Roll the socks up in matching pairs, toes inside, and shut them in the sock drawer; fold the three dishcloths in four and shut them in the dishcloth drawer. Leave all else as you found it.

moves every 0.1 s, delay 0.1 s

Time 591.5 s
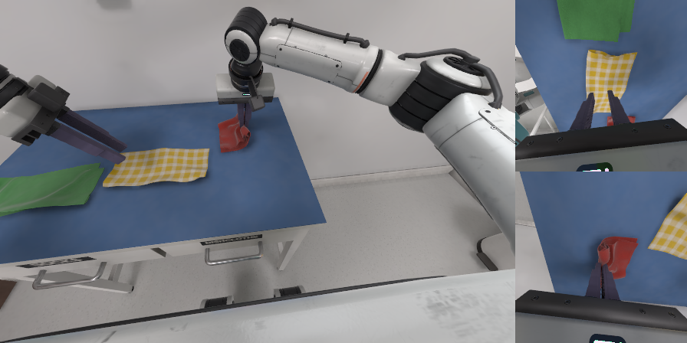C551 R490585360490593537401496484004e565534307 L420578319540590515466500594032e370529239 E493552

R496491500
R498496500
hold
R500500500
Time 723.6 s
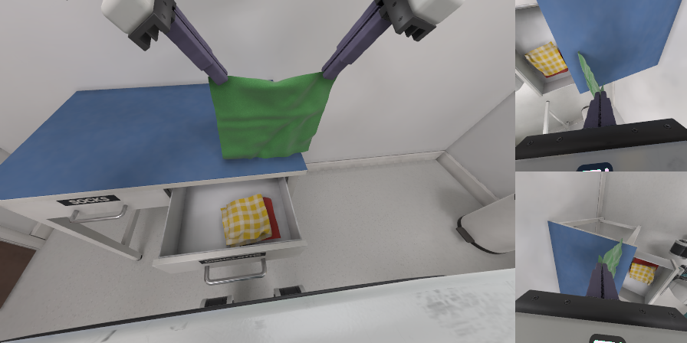C551 R536541340466588535512540409002e615520284 L484540334546583533488469594002e396503267 E493552

R499510509 L499510509
R499510510 L498510510
R499510511 L498511510
R499512512 L499511511
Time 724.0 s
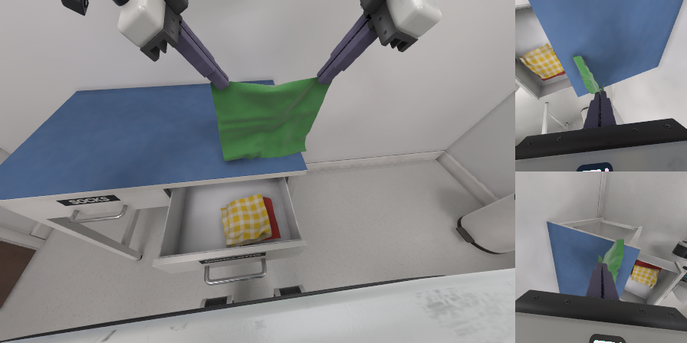C551 R536545344466588535512540409002e614521285 L484544337545583533488469594002e397505269 E493552

R498512513 L499511513
R498512513 L498512514
R498512513 L498512514
R498511514 L498512513
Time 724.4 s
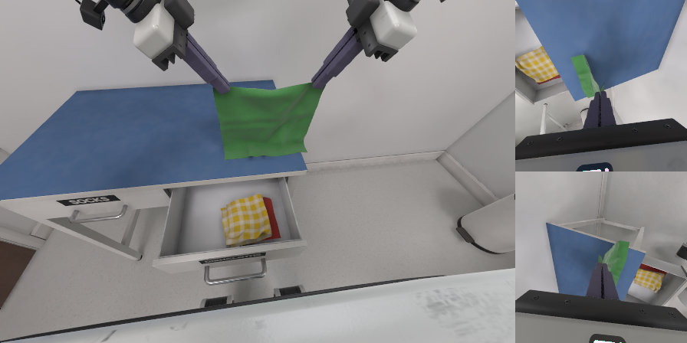C551 R535551350466588534512540409002e613524287 L483550343546583532488470594002e398508271 E493552

R499511513 L498512513
R499511513 L498512513
R498511513 L499511513
R498512513 L499511513
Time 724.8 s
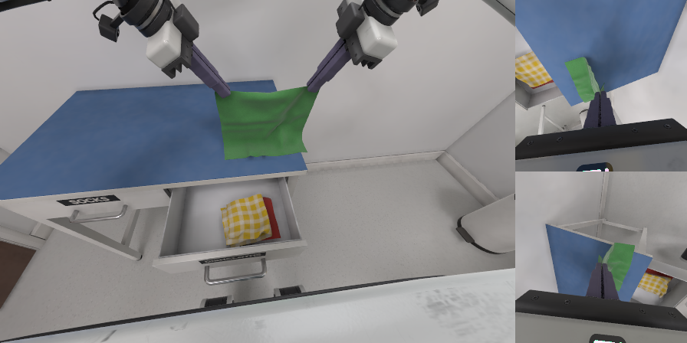C551 R535555355466588535512540409002e611526289 L482555349546583533488470594002e400512274 E493552

R499511513 L498511513
R499511513 L498510513
R498511513 L499511513
R498511512e496501503 L498511513
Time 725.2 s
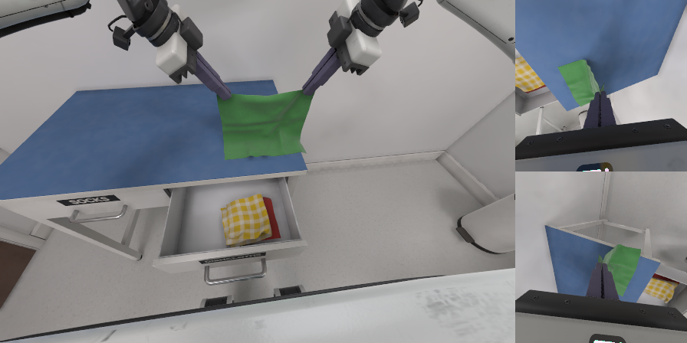C551 R534561362466588534512540409002e609528291 L482560355546583532488470594002e402515277 E493552

R499511512 L498511512
R499510512 L499511511
R498512512 L498511512
R498512512 L498512512
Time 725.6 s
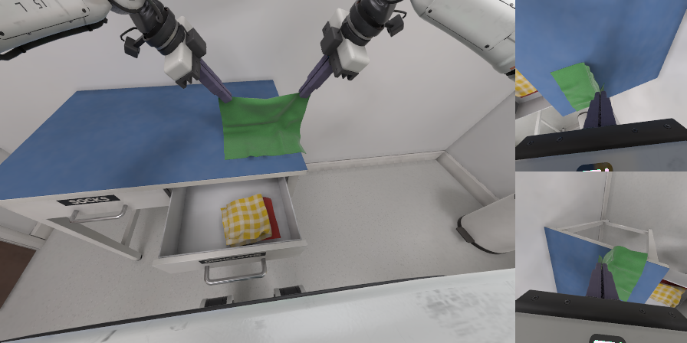C551 R533566367466588534512540409002e606529293 L481565361546583533488470594002e405518279 E493552

R498511512 L499512512
R499510510 L499510510
R500508507 L499507507
R500504503 L499503504
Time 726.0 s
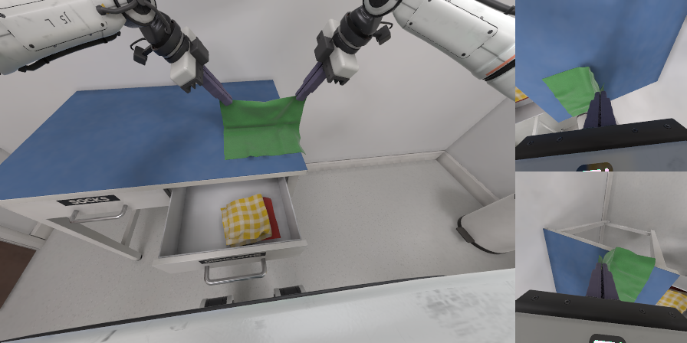C551 R532571372466588534512540409002e603531295 L480571366546583532488470594002e408521282 E493552

hold
L500500500500500501500
hold
hold
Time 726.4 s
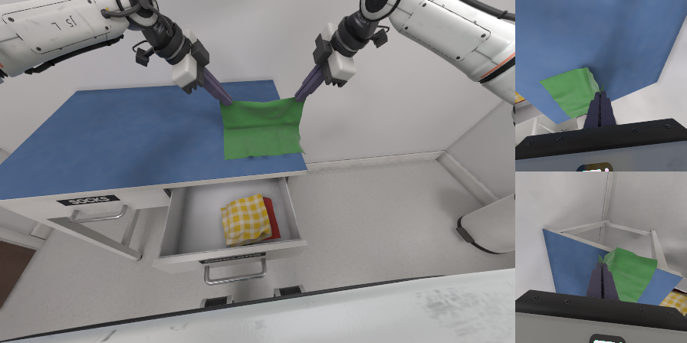C551 R532572373466587535512540409002e603532295 L480571367545583533488469594002e409521282 E493552

hold
hold
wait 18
R500501498 L500502497
R500502495 L500503493501500500500
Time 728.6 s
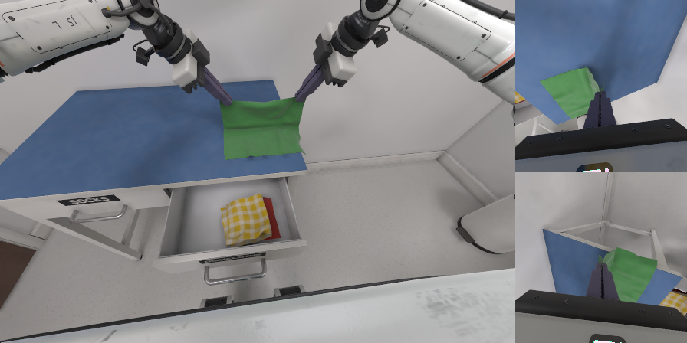C551 R532572373466587535512540409002e603532295 L480571367545583533488469594002e409521282 E493552

R500504492501500500500 L500503491
R500505490 L501504490501500500500
R501505490501500501500 L501505489502500500500
R500506489 L501506487
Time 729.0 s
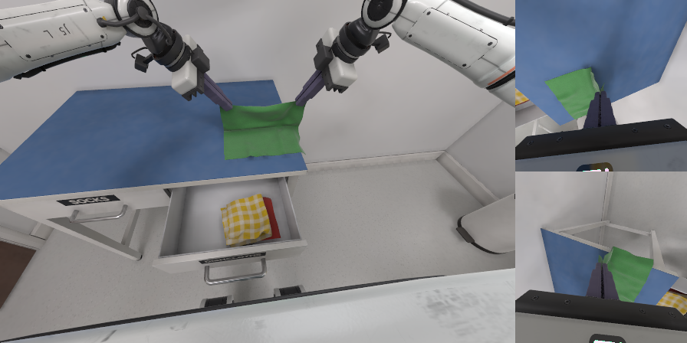C551 R532573370466587536511542410002e606533293 L480573363545583534488468594002e405521280 E493552

R500507487501499500500 L501507486501500500500
R501509485 L501509485502500500500
R502511484501500500500 L501511484e489497492
R501513484 L501512484502500500500
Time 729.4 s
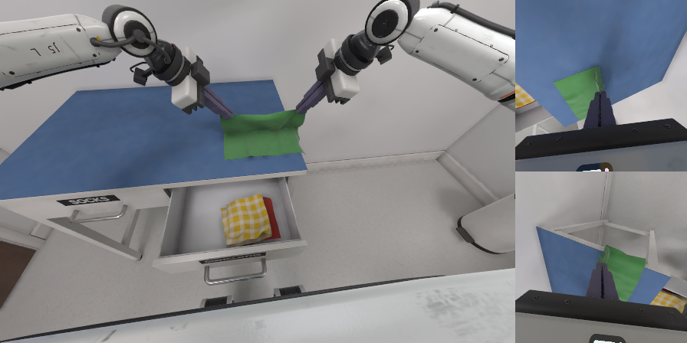C551 R533577363466586537512543411002e610535290 L481577356545581537488465593002e400521277 E493552

R501514485501500500500 L501514485502500501500
R500515486501500500500 L500515486502500501500
R500515488501500501500 L500515488
R500515489501499501500 L500516489501500500500
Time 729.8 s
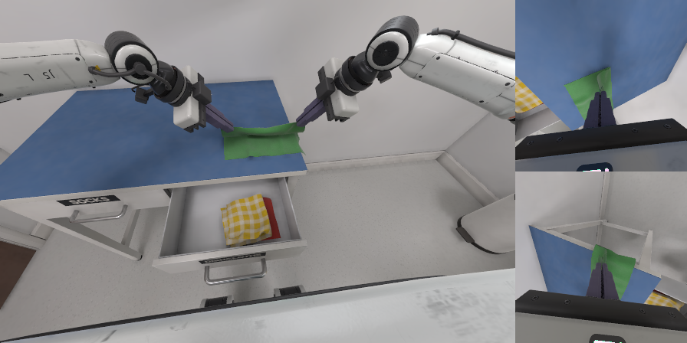C551 R533583358466586539512545411002e615537286 L481582350544581539488462592002e396521274 E493552

R500514491501499500500e506502494 L501515491502500500500
R501513493501500500500 L500513493
R501511494 L500511494
R500510495 L501510495
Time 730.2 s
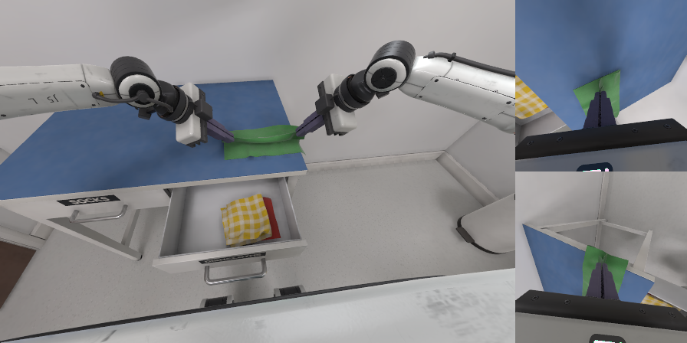C551 R533590353465585540512546412002e618539283 L481590346544580541488460591002e393523272 E493552

R500509497 L501509496
R500508498 L500507498
R500505499 L500504499
hold
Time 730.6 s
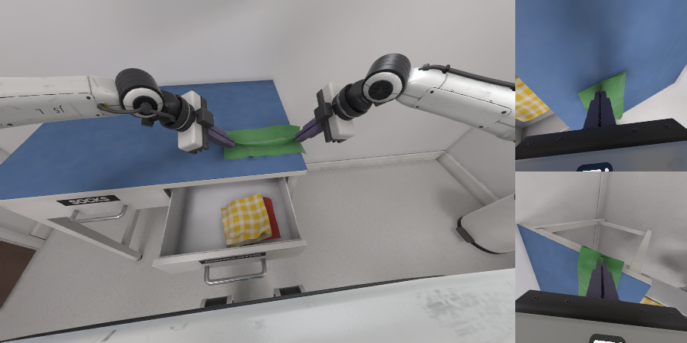C551 R533593352465585540512546412002e619540282 L481593344544580541488460591002e393524272 E493552

hold
R500500500501500500510 L500500500501500500510
R500499500501500500506 L500500500501500500506
R501499499500500500512 L500499500500500500512
hold
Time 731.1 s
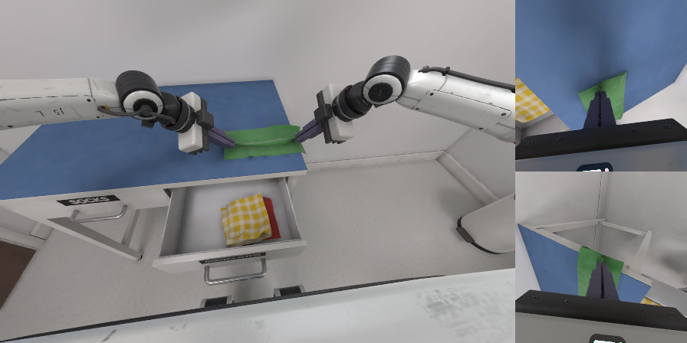C551 R533594352465584541512547413002e619541282 L481593344544580542488459591002e393525272 E493552

R500499499 L500499499
R500499498 L500499497
R501499496 L500500496
R502500493 L501501493
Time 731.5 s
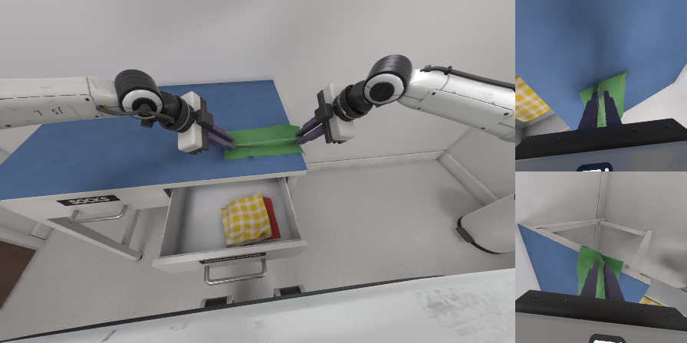C551 R533593351465584540512547412014e619541281 L481593344544580542488460591014e393524272 E493552

R502501492 L501500491
R502501491 L501500491
R502500491 L501500491
R501500491 L501500492
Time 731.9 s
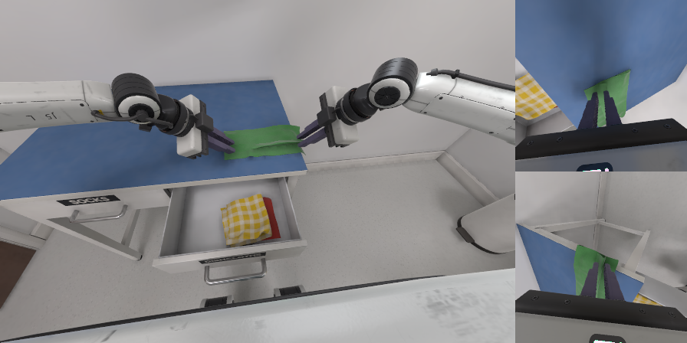C551 R534593348465584541512547413014e621541279 L482593340544580542487460591014e391524271 E493552

R501500492 L501500493
R501500493 L501500492
R502500493 L501500492
R502500493 L501500493
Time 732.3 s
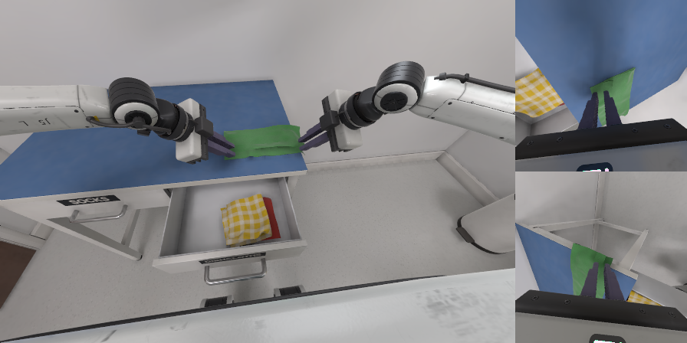C551 R535593344465584541512547413014e623540277 L482593337544580542488460591014e390524270 E493552

R502499493 L501499493e499495498
R502495493 L500495493
R503491494500500500503 L499492493500500500504
R504488495 L498488494
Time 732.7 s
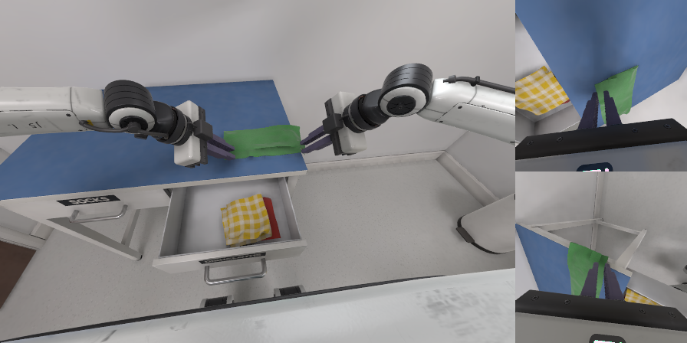C551 R536593341465584540512547412014e624540275 L483592334544580542488459591014e389522269 E493552

R505486496499500500507 L497486495500500500506
R507486500499499501500 L494485497498500500500
R509487504498499502500 L492484500496501499500
R512487507496498504500 L489484502494501498500
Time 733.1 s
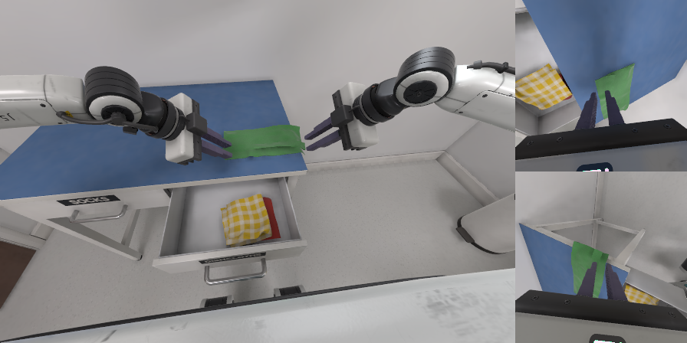C551 R538586340464584540512547412021e626538273 L481586331544580541487460591020e387520266 E493552

R514487508495497505506 L487484502492500498504
R515488509495497505500 L487484502492500498500
R515488509495497506500 L488485503492501497500
R512490507496498505500 L489488503493501497500
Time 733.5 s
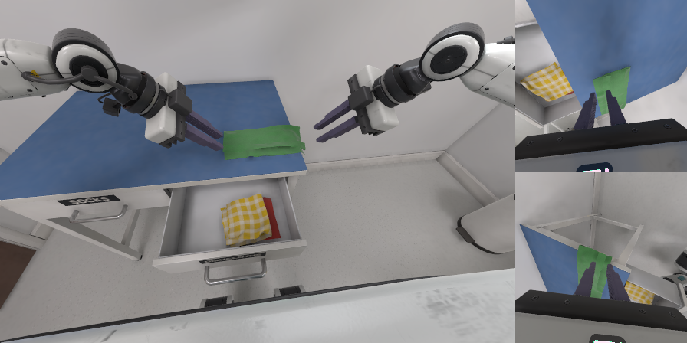C551 R544581342458584534512542410027e628537271 L476579332546582533487469594024e385519264 E493552

R509493506497498504500 L492491501494500498500
R505497503 L496495500
R502500501499500500503
R500500500
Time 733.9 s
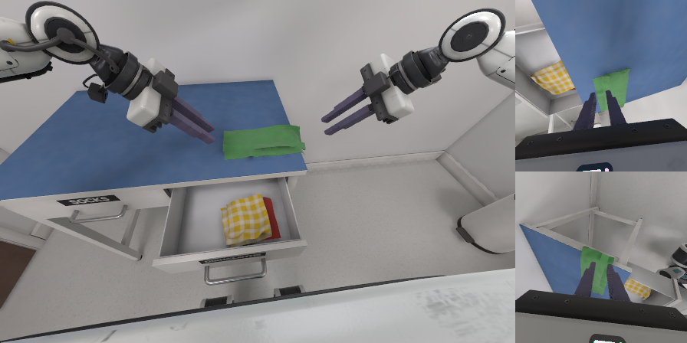C551 R548577345451583527513538408027e628537270 L472574333550583525487479597024e385520263 E493552

R499500500500500500500
hold
R500500500
hold
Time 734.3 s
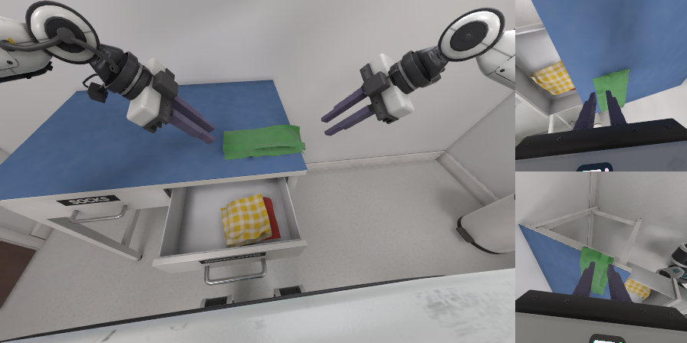C551 R548577345451583527513537408030e628537270 L472574333550583525487479597024e385520263 E493552

hold
R497500501499504500506e500497501 L493499498499500500500
R494500501498508501513e499496502 L487499496498499500500
R492500502498510501500e498497504 L482498495497499501500
R491501503497511501507 L480497494496499501500
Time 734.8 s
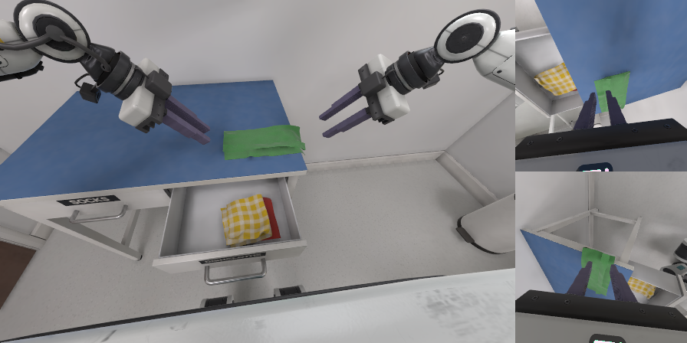C551 R547577346452583529505535407043e628536271 L468574331549584523486481597024e384520262 E493552

R490501503497512501500 L477497494496499501500
R490500503497514501507 L475497493496498501500
R489500503496515502500 L474496492495498501500
R489501503496515502507 L473496492495499502500
